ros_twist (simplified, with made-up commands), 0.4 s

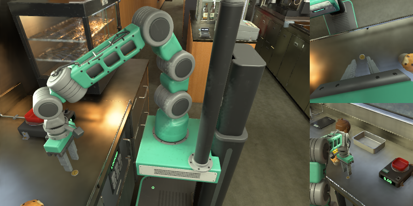R 403 233 940, -1 -1 -100, 0 100 -1, 39. Camera 49 654 1517, 10 -82 -57, -99 -12 0

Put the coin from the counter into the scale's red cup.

twist: {linear: {x: 0.000, y: 0.008, z: -0.068}, angular: {x: 0.01, y: -0.01, z: 0.00}}
gripper: {position: 0.039}
